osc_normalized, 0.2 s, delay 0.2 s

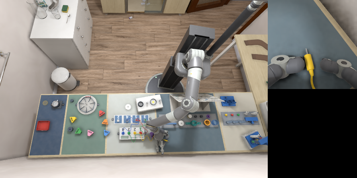R 715 -44 795, 37 68 -63, 92 -34 17, 24, tips 0 -25 158, 30 125 157, 0 23 160, -30 122 159. Base. Camera 765 -396 2279, -33 -3 -94, -18 98 3

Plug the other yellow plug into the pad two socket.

[-0.002, 0.000, -0.003, -0.005, -0.007, 0.000, 0.68, 0.000, 0.000, 0.000, 0.000, 0.000, 0.000, 0.000, 0.000, 0.000, 0.000, 0.000, 0.000, 0.000, 0.000, 0.000]
